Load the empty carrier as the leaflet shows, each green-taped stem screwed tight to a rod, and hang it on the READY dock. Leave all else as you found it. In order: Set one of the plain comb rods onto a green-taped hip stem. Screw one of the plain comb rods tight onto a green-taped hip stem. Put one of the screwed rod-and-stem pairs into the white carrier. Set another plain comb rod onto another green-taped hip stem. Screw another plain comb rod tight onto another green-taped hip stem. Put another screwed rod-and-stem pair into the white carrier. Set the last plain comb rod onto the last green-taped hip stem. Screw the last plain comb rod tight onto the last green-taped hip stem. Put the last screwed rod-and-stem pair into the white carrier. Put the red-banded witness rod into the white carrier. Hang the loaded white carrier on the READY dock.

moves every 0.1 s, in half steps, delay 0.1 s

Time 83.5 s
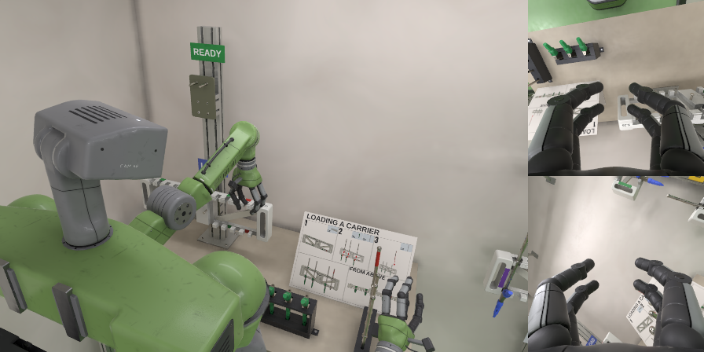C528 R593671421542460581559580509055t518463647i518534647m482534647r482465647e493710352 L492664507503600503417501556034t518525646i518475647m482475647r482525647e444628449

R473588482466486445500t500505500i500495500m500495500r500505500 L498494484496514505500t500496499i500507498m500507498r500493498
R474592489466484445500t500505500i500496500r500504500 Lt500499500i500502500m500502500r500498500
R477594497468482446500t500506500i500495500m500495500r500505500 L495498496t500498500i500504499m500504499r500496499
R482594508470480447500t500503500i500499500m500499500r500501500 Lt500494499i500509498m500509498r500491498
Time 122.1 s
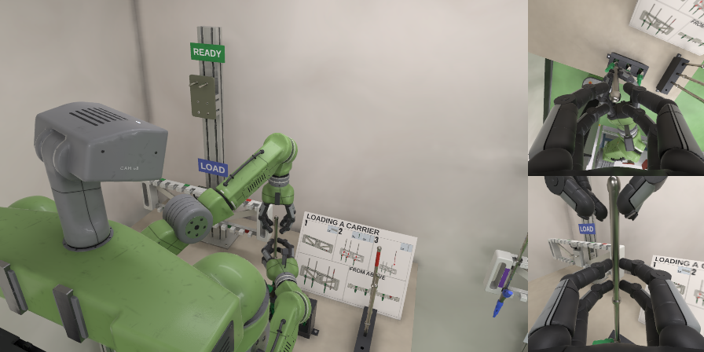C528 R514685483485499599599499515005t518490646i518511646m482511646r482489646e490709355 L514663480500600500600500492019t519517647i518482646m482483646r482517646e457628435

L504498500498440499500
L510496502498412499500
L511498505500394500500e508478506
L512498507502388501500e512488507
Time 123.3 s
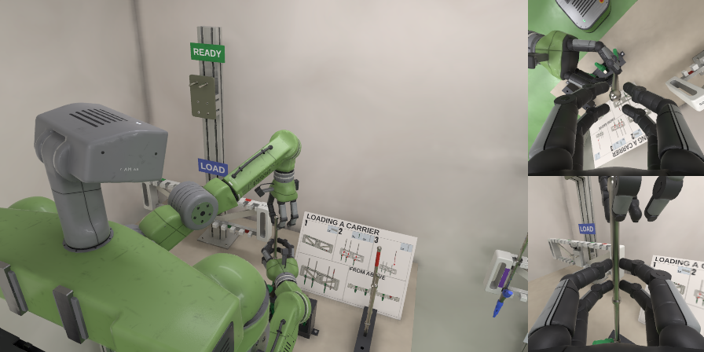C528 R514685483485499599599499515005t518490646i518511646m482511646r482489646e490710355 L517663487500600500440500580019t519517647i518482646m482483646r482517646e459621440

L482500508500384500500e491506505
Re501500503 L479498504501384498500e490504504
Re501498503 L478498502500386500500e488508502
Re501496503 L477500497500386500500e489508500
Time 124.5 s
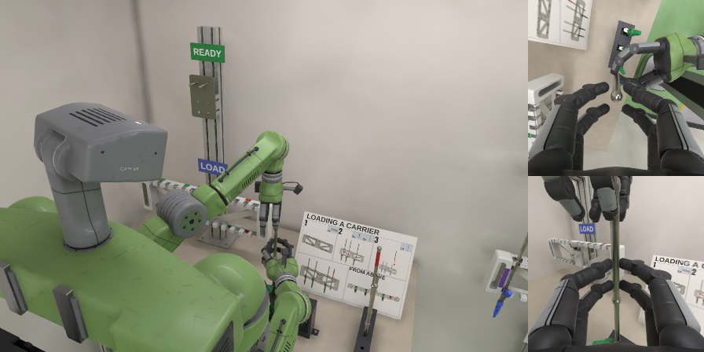C528 R514685483485499599599499515005t518490646i518511646m482511646r482489646e490709355 L509663484500600500495500400019t519517647i518482646m482483646r482517646e453626437

L503498482500388500500e501496492
L503500486500400500500e502494494
L503500488500420500500e503492497
L500498494500454500500
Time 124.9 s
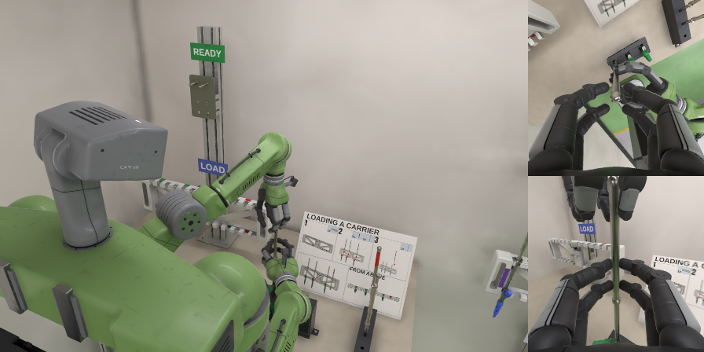C528 R514685483485499599599499515005t518490646i518511646m482511646r482489646e490709355 L511663481500600500570500429019t519517647i518482646m482483646r482517646e453625434

hold
hold
hold
hold
L496500494
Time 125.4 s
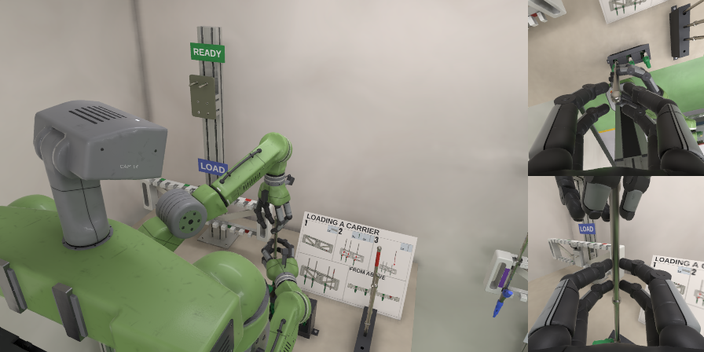C528 R514685483485499599599499515005t518490646i518511646m482511646r482489646e490708355 L511663481500600500575500434019t519517647i518482646m482483646r482517646e453624434

L497500492t500497500i500502500m500502500r500498500
Lt500495500i500504500m500504500r500496500
Lt500495500i500504500m500504500
L496498498t500495500i500504500m500505500r500496500
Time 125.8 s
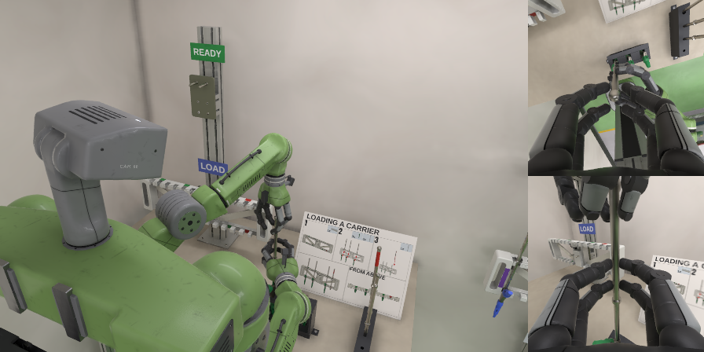C528 R514685483485499599599499515005t518490646i518511646m482511646r482489646e490708355 L511663480500600500575500434012t519513647i518485646m482486646r482515646e453624434

Lt500495500i500504500m500505500r500496500
Lt500495500i500499500m500505500r500496500
Lt500500499i500499500m500505500r500496501
Lm500505500r500496500
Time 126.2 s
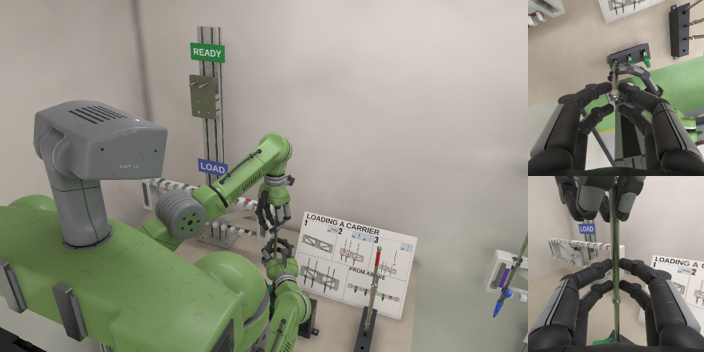C528 R514685483485499599599499515005t518490646i518511646m482511646r482489646e490708355 L511663480500600500575500433009t519510647i518485647m482491647r482510646e453624434

Lm500505500r500495500
Li500501500m500501500r500497500
Rt500514494i500481492m500481491 Lt500495498i500507497m500505497r500494497
Lt500491497i500514495m500511494r500488494
Lt500488495i500517492m500516491r500484491
Li500516493m500515492
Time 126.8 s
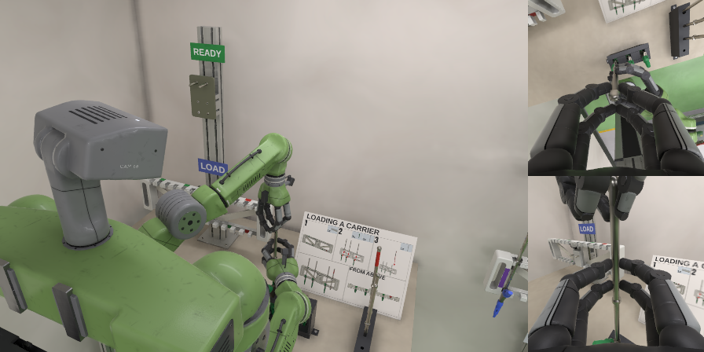C528 R514685483485499599599499515007t518489647i518512647m482512646r482488646e490708355 L511663480500600500575500434005t519509646i518487646m482495645r482506645e453624434

Lr500486493
hold
Rt500510496i500485494m500486494r500515494
Rt500504499i500495498m500495498r500505498
Rt500499500i500501500m500501500r500499500
Rt500499500i500501500m500501500r500499500
Rt500498500i500502500m500502500r500498500
Rt500498500i500502500m500502500r500498500
Rt500495500i500505500m500505500r500496500
Rm500504500
hold
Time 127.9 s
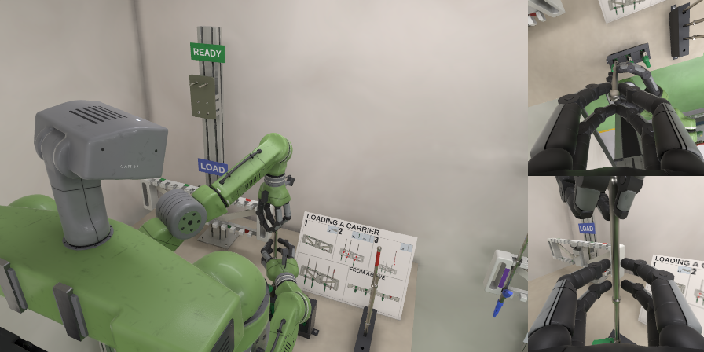C528 R514686483485500599599499515015t518484647i518516647m482515646r482485646e490708355 L511663480500600500575500434005t519509646i518487646m482495645r482506645e453624434

hold
Rr500499500
hold
L494498498500504500500
L493498501500530500500
L489500506501562498500
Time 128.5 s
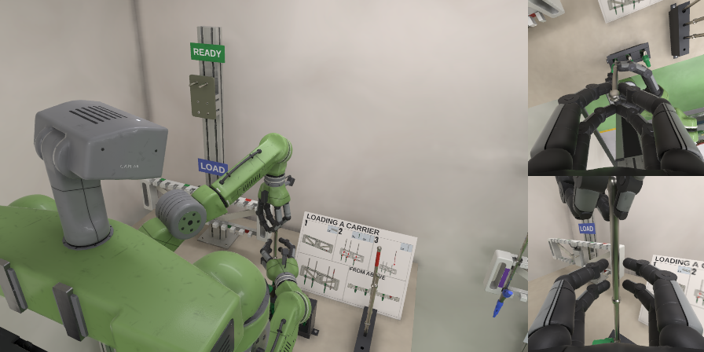C528 R514685483485500599599499515019t518482647i518518647m482517646r482483647e490708355 L511663480500600500569500427005t519509646i518487646m482495645r482506645e453625434

L489500511501590498500e503522514
Re503502503 L489498515500606500500e508522518
L491498516500612500500e509512519
R497498501 L495498517500614500500e506502518
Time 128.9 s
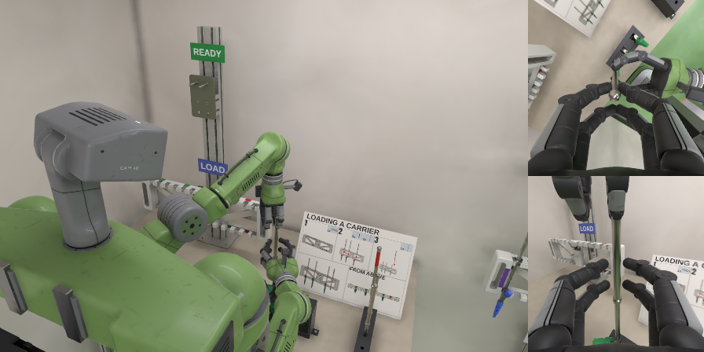C528 R514685483485500599599499515019t518482647i518518647m482517646r482483647e490709355 L509663483500600500513500401005t519509646i518487646m482495645r482506645e454628436

L500498515500616500500e508500516
L503498514500614500500e513500516
L506498511500614500500e513502516
L509498510501616498500e512500514
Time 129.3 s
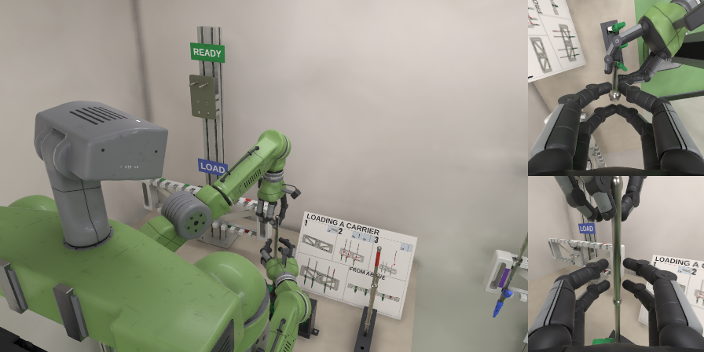C528 R514685483485500599599499515019t518482647i518518647m482517646r482483647e490708355 L511664487500600499427499432005t519509646i518487646m482495645r482506645e456628440

L510498506501616498500e511494509
Re501498503 L511498505501616498500e510484506
L513500499501616498500e510484502
Re501500503 L512498496501616498500e510486502
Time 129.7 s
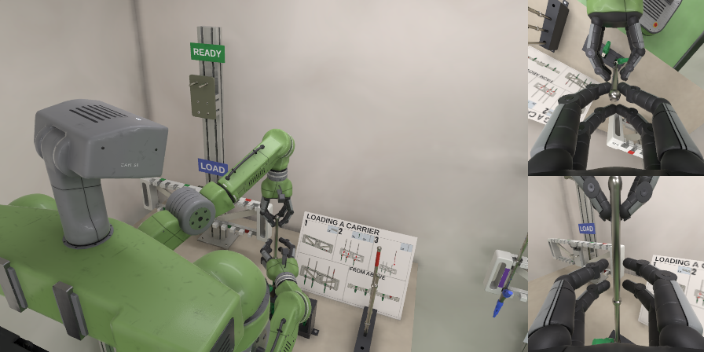C528 R514685483485500599599499515019t518482647i518518647m482517646r482483647e490708355 L514664488500600500401500510005t519509646i518487646m482495645r482506645e458625441

L512498492500616500500e511494500
L511498489500616500500e512500498
L507498488501614498500e506502496
L504498484501614498500e503504493
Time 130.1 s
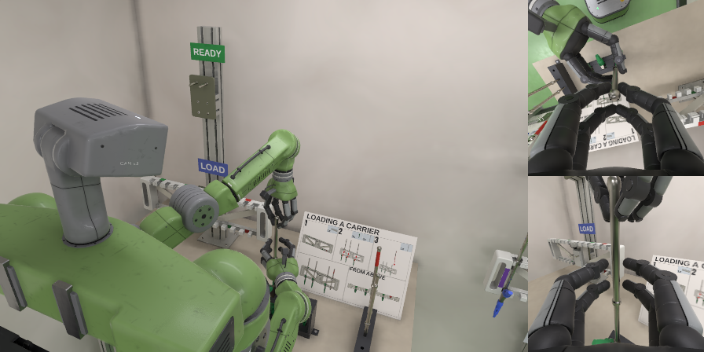C528 R514685483485500599599499515019t518482647i518518647m482517646r482483647e490708355 L517664487500600499434500575005t519509646i518487646m482495645r482506645e460624441

R496498500 L501498483501616498500e503506493
L497498481500616500500e501508492
L493498480500614500500e498506490
L491498481500616500500e496502490
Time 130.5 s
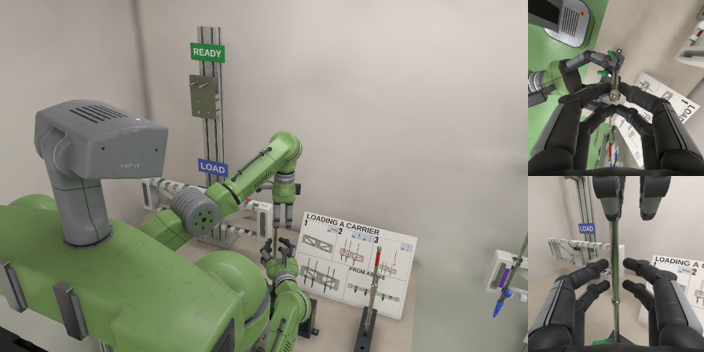C528 R514685483485500599599499515019t518482647i518518647m482517646r482483647e490709355 L518664483500600500522500597005t519509646i518487646m482495645r482506645e460626438

Re503500503 L487500484501616498500e493506491
R496498498 L483498484500616500500i500515494e492508492
Re501500503 L479498487500614500500e492512494
L480500492500612500500e491508496
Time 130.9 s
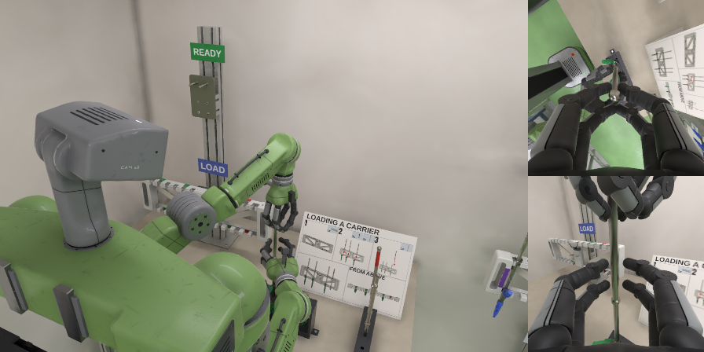C528 R514685483485500599599499515019t518482647i518518647m482517646r482483647e490709355 L516664481500600500583500556005t519509646i518487646m482495645r482506645e459627436

L480498496500598500500
L484498498500578500500
L490500498500546500500
hold
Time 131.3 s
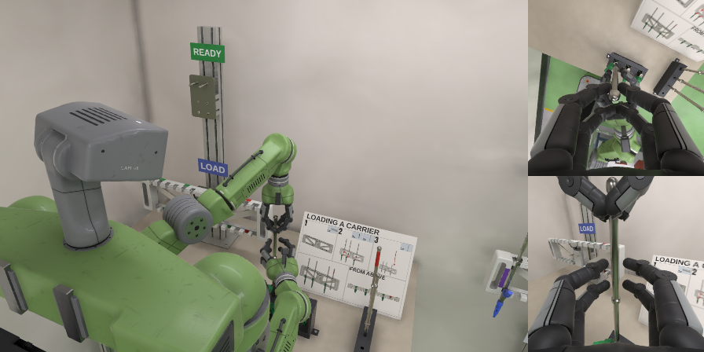C528 R514685483485500599599499515019t518482647i518518647m482517646r482483647e490709355 L513664480500600500600500492005t519509646i518487646m482495645r482506645e456629436

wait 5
L496500498
hold
hold
Rt500506499i500494499m500495500r500505500
hold
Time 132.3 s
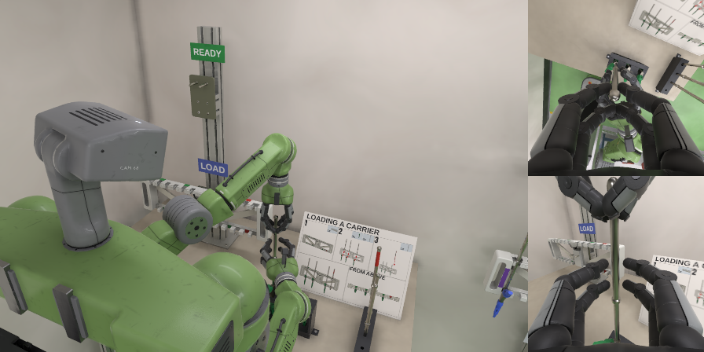C528 R514685483485500599599499515019t518482647i518518647m482517646r482483647e490709355 L514664480500600500600500492005t519509646i518487646m482495645r482506645e457629436

R496496500t500506500i500494500r500505500
Rt500505500i500495500m500495500r500505500
Rt500499500i500498500m500495500r500505500
Rt500501500m500499500r500501500
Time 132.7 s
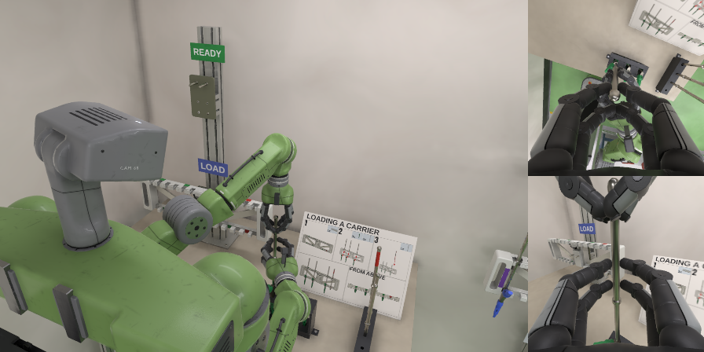C528 R514685483485500599599499515009t518487647i518512647m482512647r482488647e490709355 L514664480500600500600500492005t519509646i518487646m482495645r482506645e457629436

Rt500507497i500491496m500493496r500508496
Rt500513495i500484493m500486493r500515493
Rt500515493i500479490m500480490r500520490
Rm500481491
hold
R499500497
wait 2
Lt500494498i500507498m500507497r500493497
Lt500499500i500501500m500501500r500499500
Lt500501500i500499500m500499500r500501500
Lt500502500i500498500m500498500r500501500
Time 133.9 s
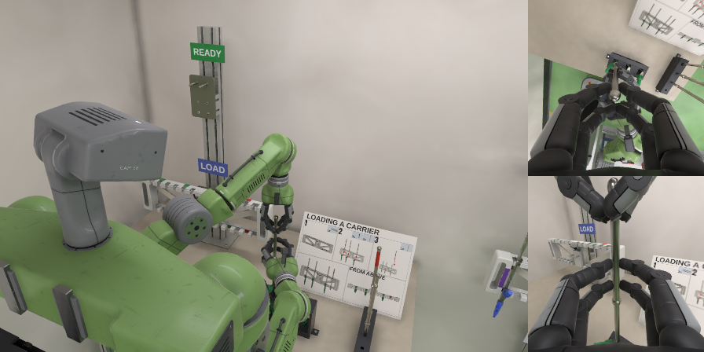C528 R514685484485499599599499515005t518490646i518511646m482511646r482490646e490709355 L514664480500600500600500492008t519510646i518486646m482494646r482507646e457629436

Lt500502499i500498499m500498499r500502499
R496500498 Lt500502500i500497500m500498500r500503500
Lt500506500i500495500m500491500r500508500
Li500497501m500491501r500508501
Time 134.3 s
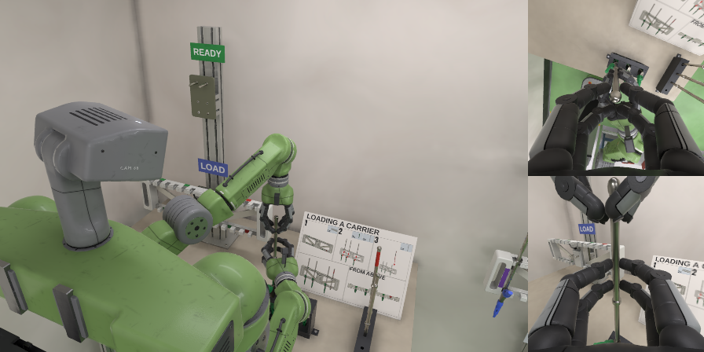C528 R514685484485499599599499515005t518490646i518511646m482511646r482490646e490709355 L514664480500600500600500492012t519513646i518484646m482492646r482509646e457629436

Li500499501
Li500501500
Li500501500r500502500
Lm500499500
L498498499500484500500r500501500
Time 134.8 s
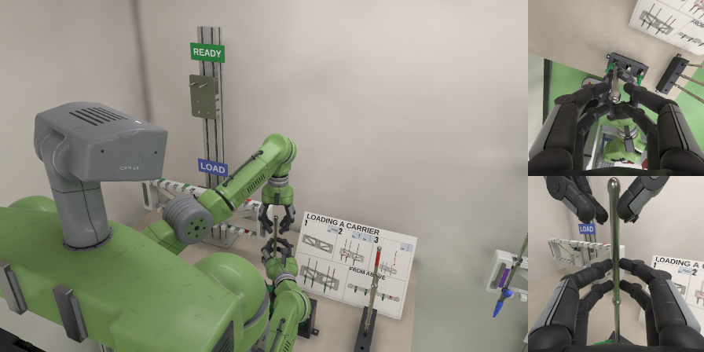C528 R514685483485499599599499515005t518490646i518511646m482511646r482490646e490709355 L514664480500600500600500492019t519518646i518482647m482484646r482517646e457629436

L503498499500454500500
L509498499500424500500
L512500503500402500500
L510498506500390500500e508480506
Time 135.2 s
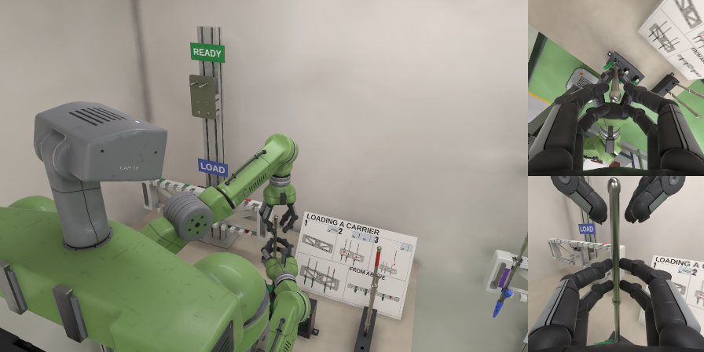C528 R514685483485499599599499515005t518490646i518511646m482511646r482490646e490709355 L516664481500600499591500541019t519518646i518482647m482483646r482517646e458625436

L509498510502386501500e510492508
L508498512503386499500e511496511
Re501498503 L505500515501384498500e508494512
Re501502503 L500498515501384498500e504490512
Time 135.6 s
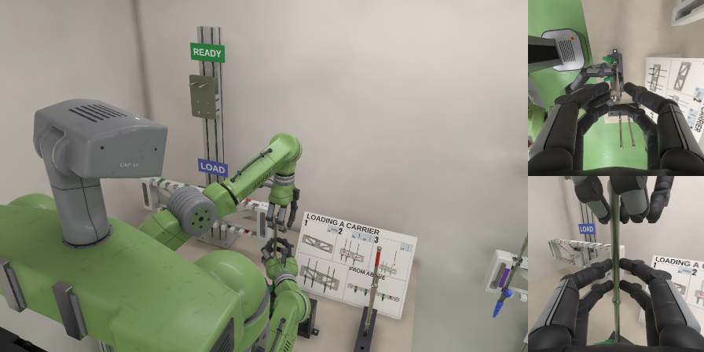C528 R514685483485499599599499515005t518490646i518511646m482511646r482490646e490708355 L518664483500600500540500592019t519518646i518482647m482483646r482517646e459624437

Re501504503 L496498516500384500500e502490512
L492498514500386500500e502496512
L489498515500386500500e497500512
L486498512501386498500e496502509
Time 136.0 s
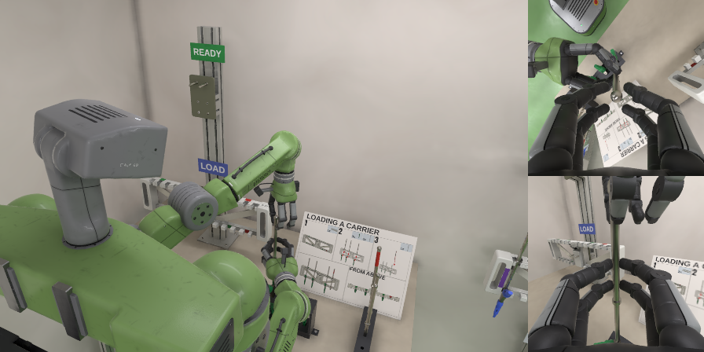C528 R514685483485499599599499515005t518490646i518511646m482511646r482490646e490708355 L518664487500600500458500591019t519518646i518482647m482483646r482517646e460622439

L483500510500386500500e492504508
L480500507500384500500e491504505
L479496504500384500500e490500502
Re503502503 L478500500500386500500e489508500
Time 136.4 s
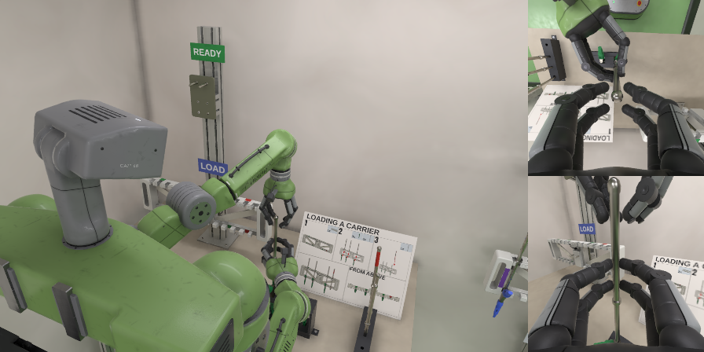C528 R514685483485499599599499515005t518490646i518511646m482511646r482490646e490709355 L514664489500600500402500517019t519518646i518482647m482483646r482517646e458622441

L478498495500386500500e489510500
Re501502503 L480500492500384500500e489512495
Re501498503 L480498490500384500500e489510495
L484498487500386500500e492506494
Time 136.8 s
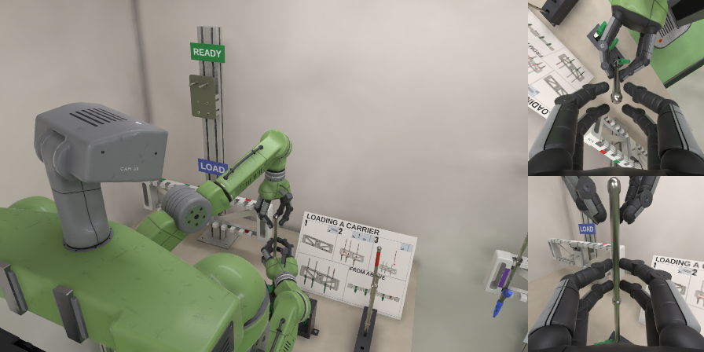C528 R514685483485499599599499515005t518490646i518511646m482511646r482490646e490709355 L511664488500600500416500446019t519518646i518482647m482483646r482517646e456624440

Re501498503 L487500484500386500500e492508492
L491500481498384499500e495504491
Re501496503 L493498480498384499500e495504491
L495500481500386500500e499502491
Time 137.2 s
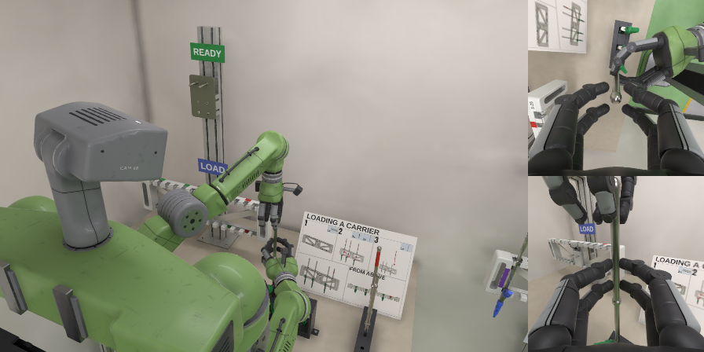C528 R514685483485499599599499515005t518490646i518511646m482511646r482490646e490709355 L509664485501600500484500401019t519518646i518482647m482483646r482517646e454626438

L501500481499386502500e501498492
L503500482500394500500e504496495
L503498486500410500500e504496495
L501500492500438500500e503496499
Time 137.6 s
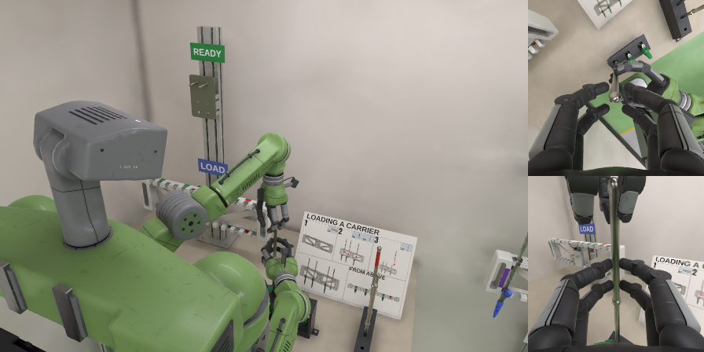C528 R514685483485499599599499515005t518490646i518511646m482511646r482490646e490708355 L510664481500600500565500424019t519518646i518482647m482483646r482517646e453626435

L500496496500470500500
hold
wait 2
L496498498t500496500i500505500m500504500r500496500
L496496500
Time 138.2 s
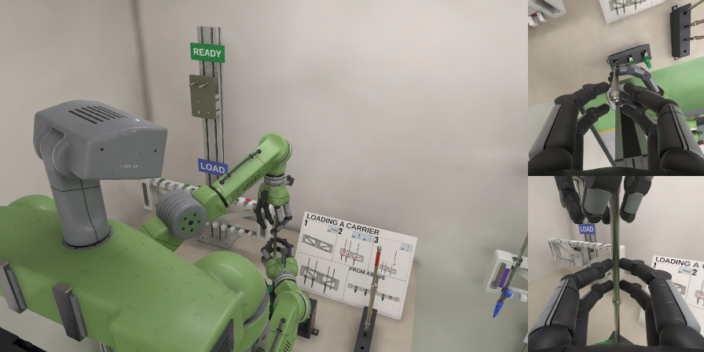C528 R514685483485499599599499515005t518490646i518511646m482511646r482490646e490708355 L511664481500600500575500434019t519518646i518482647m482483646r482517646e453625435

Lt500496500i500505500m500504500r500496500
Lt500496500i500505500m500505500r500496500
L496500498t500496500i500505500r500496500
Rt500510495i500485493m500486494r500514493 Lt500496500i500501499m500505500r500496500
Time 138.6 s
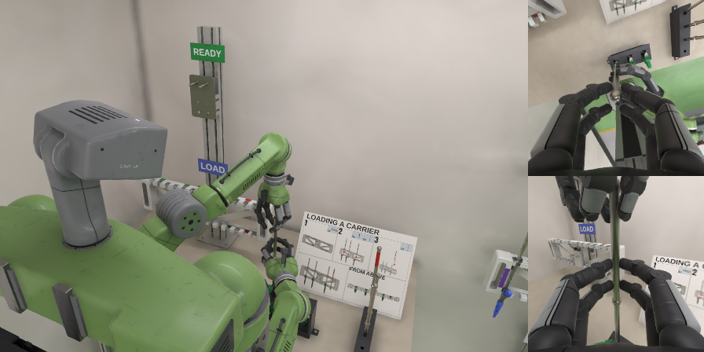C528 R514685483485499599599499515005t518490646i518511646m482511646r482490646e490708355 L511663481500600500575500433010t519513646i518487647m482487646r482513646e453625435

Rt500504498i500495498m500495498r500505498 Lt500501500i500500499m500505500r500495500
Rt500499500i500501500m500501500r500499500 Lm500505500
Rt500499500i500501500m500501500r500499500 Lm500505500r500495500
Rt500498500i500502500m500502500r500498500 Lt500497499i500504499m500502499r500498499
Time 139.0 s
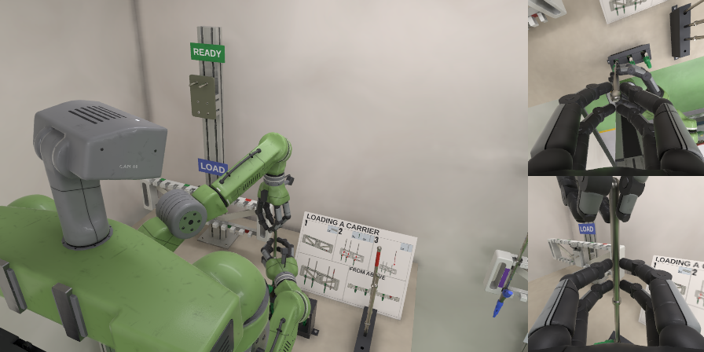C528 R514685483485499599599499515009t518488647i518513647m482513646r482488646e490708355 L511664481500600500575500433010t519513647i518487647m482493647r482508647e453625435

Rt500498500i500502500m500502500r500498500 L497500497t500492498i500510497m500508496r500492496
Rt500494500i500505500m500506500r500495500 Lt500488495i500515493m500514492r500486492
Rt500492500i500508500m500508500r500492500 Lt500489495i500516492m500515492r500485492
Lt499489495i500517492m500515492r500485493
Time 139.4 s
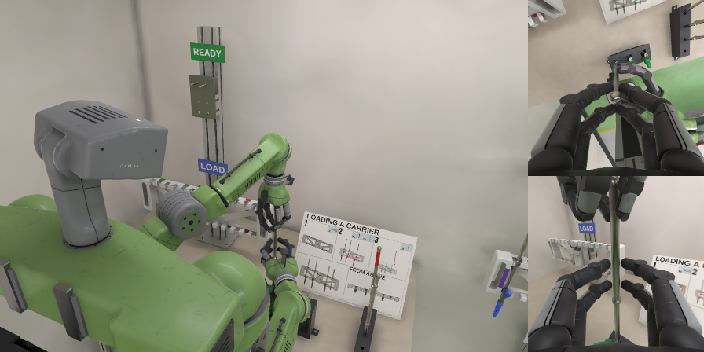C528 R514685483485500599599499515018t518482647i518517647m482518646r482484646e490708355 L511664481500600500575500433005t519510646i518489646m482495646r482506645e453625435

Rr500495500 L496498498
Li500516493
hold
hold
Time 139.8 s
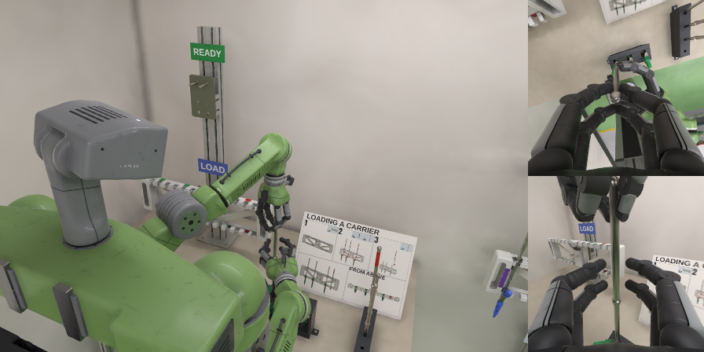C528 R514685484485500599599499515026t518479647i518522647m482522646r482479646e490708355 L511664481500600500575500433005t518510646i518489646m482495646r482506646e453625435

hold
L496498498501504498500
R498498499500496500500 L493498501501530498500
R498500499500492500500 L489498506500560500500
R501500498500484500500e505502509 L489498511500586500500e505518515
R500500500500478500500e510500513 L490498513500604500500e506520518
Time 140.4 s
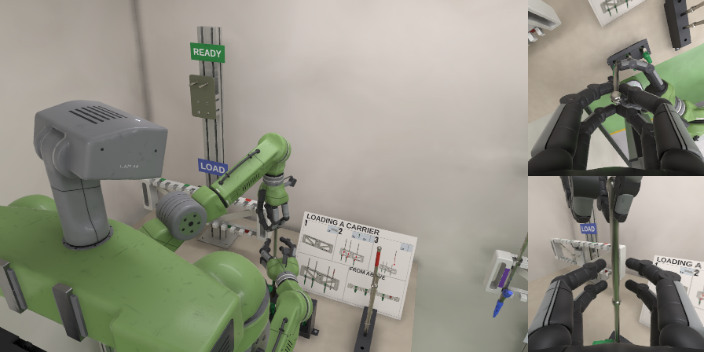C528 R514685483482500598598499518026t518479647i518522647m482522646r482479646e491708356 L510664482500600500558500419005t518510646i518489646m482495646r482506646e453626435

R502496501500472500500 L493498517500612500500e506510518
R502498501498466499500e521498528 L496498516500612500500e507504516
R504498502500462500500 L498498514500612500500e507500514
R504496502500458500500e532492537 L504498512500612500500e509502515
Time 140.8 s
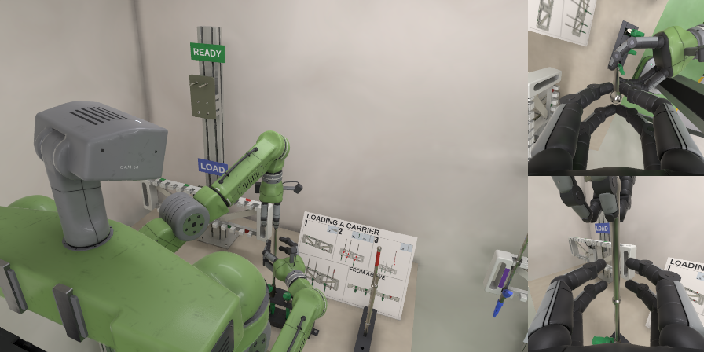C528 R514686483461500592592500539027t518479647i518522647m482522646r482479646e498707365 L509664486500600500473500404005t518510646i518489646m482495646r482506646e455629439

R504498502501458498500e531488535 L506498511500614500500e513502516
R503498503499458497500 L507498509501612498500e512500514
R503498503498458499500 L508498506501614498500e512496512
R501496503498464499500 L512498503500614500500t501489495i499516493e514490508
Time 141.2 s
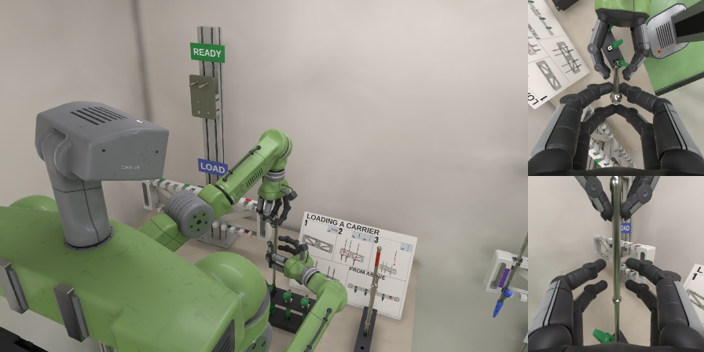C528 R514686484439499579579499561027t518479647i518522647m482522646r482479646e506703374 L511664488500600500416500446005t518510646i518489646m482495646r482506646e457629441

R501496503500470500500 L513498499500614500500i499516493e513488505
R500496500501474498500 L510498496501610498500i498516493e510486502
R498498499499480497500 L508498492501596498500i498516493e507488499
R498498499498488499500e518486525 L506498492501578498500i498516493e506492500
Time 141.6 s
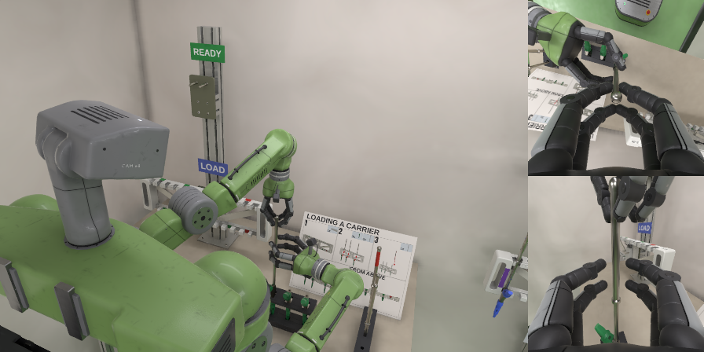C528 R515685484422499563563499578027t518479647i518522647m482522646r482479646e515697384 L515664489500600500403500525005t519510646i518489646m482495646r482506646e459626441

L500498494500546500500i499516493
R496498498500498500500 L495498496t499491496i499514494m500512494r500488494
Lt499492497i499512495m500511495r500490495
L493498497501500498500t499496499i499507498m500506498r500495498
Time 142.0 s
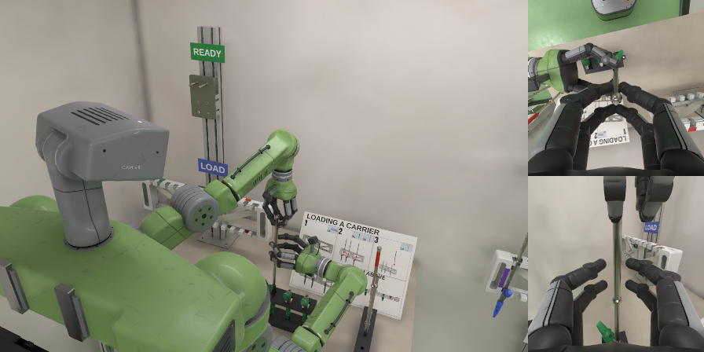C528 R515685484418499558558500582027t518479647i518522647m482522646r482479646e518695387 L517664489500600500419500558005t519510646i518489646m482495646r482506646e460625441

Li499507498
Li499507497
Lt500495498i499507497
Li498508497
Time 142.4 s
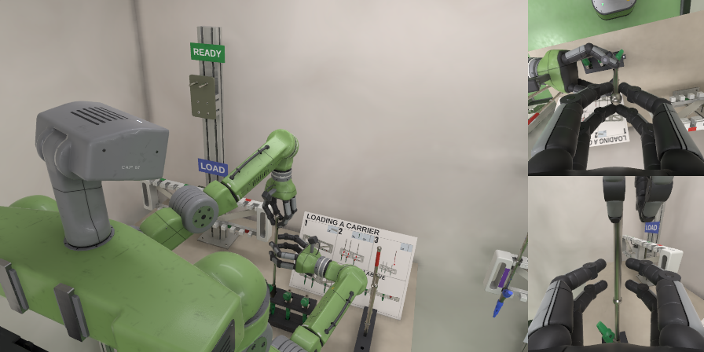C528 R515685484418499558558500582027t518479647i518522647m482522646r482479646e518695387 L516664489500600500419500558006t518510646i518489646m482494646r482507646e459625441

Li498507497
Li498507497
Li498507497
Li498507497
Li498508497
Li498508497
R497498501 Li498507497
R498498504 Li498507497
Rt500505500i500495500m500496500r500505500 Li498507497
Li498507497
R496500498t500505500i500495500m500496500 Li498507497
